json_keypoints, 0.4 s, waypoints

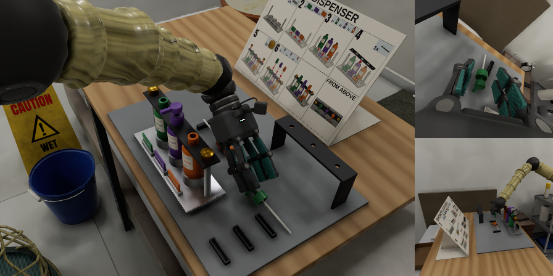R 836 -247 76, 18 -74 -64, -88 -42 23, 48. Camera 592 -684 653, 22 69 -69, 95 -30 0
{"arm": {"points": [814.4, -157.6, 153.0, 866.4, -232.7, 68.0, 806.2, -261.2, 84.0]}}

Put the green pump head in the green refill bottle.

{"arm": {"points": [820.4, -184.4, 133.4, 872.9, -258.8, 48.0, 812.6, -287.5, 63.4]}}
